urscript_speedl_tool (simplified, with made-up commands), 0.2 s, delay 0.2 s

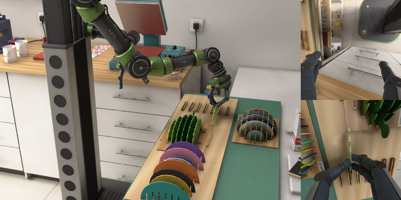R 296 769 1701, -11 99 4, -95 -12 29, 0, tips 0 -7 144, 12 8 146, -12 7 146. L -101 748 1927, 29 95 -9, -91 31 28, 126, tips 0 75 145, 12 -74 147, -12 -74 147. Base. Camera 859, -1 40 92, 100 2 0

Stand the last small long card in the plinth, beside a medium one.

right: speedl(in_tool([0.218, 0.011, 0.001, -0.25, -0.02, 0.00]), a=5)
right: rq_move(255)
right: set_thumb([0.000, 0.000, 0.000])
right: set_index([0.000, 0.000, 0.000])
right: set_middle([0.000, 0.000, 0.000])
left: speedl(in_tool([0.000, 0.000, 0.000, 0.00, 0.00, 0.00]), a=5)
left: rq_move(0)
left: set_thumb([0.000, 0.000, 0.000])
left: set_index([0.000, 0.000, 0.000])
left: set_middle([0.000, 0.000, 0.000])
set_base([0.000, 0.000, 0.00])
